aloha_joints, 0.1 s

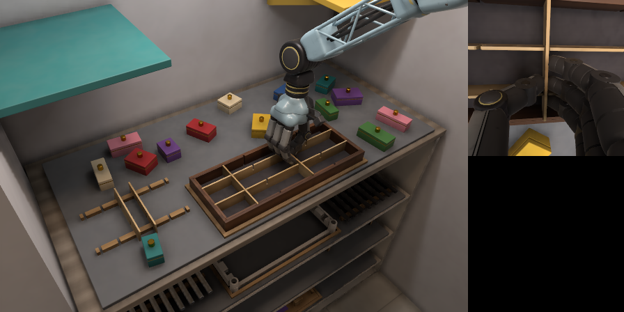R joints 27 37 17 97 -3 53 -81, 716 -131 61, -7 15 -99, 32 94 12, 0, tips 0 -12 175, 30 9 178, 0 10 177, -30 10 178. Torso joints 460. Camera 316 611 793, 46 -58 -67, -78 -63 0
[0.466, 0.653, 0.300, 1.687, -0.061, 0.928, -1.422, 0.00, 0.000, -0.012, 0.175, 0.030, 0.009, 0.178, 0.000, 0.010, 0.177, -0.030, 0.010, 0.178, 0.460]

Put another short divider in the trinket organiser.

[0.464, 0.663, 0.298, 1.689, -0.063, 0.916, -1.423, 0.00, 0.000, 0.005, 0.167, 0.030, -0.002, 0.173, 0.000, 0.001, 0.174, -0.030, 0.001, 0.174, 0.460]
